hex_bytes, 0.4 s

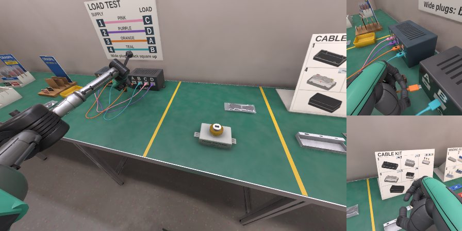R 451 79 233, -24 90 35, 83 0 56, 5, tips 17 32 107, 18 61 108, 6 43 74, -10 40 66, -22 39 60. L -292 356 650, 19 88 44, 92 0 -40, 0, tips 17 -39 107, 20 -50 108, 6 -45 63, -10 -44 56, -22 -42 51. Base. Head 18 30. Camera 399, -5 68 73, 100 8 0

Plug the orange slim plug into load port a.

800800800800800800F4180080080080080080080080080080080080080080080086D7FA8308228337F2FFF800800800800800800800800800800800800800800800800800800800800
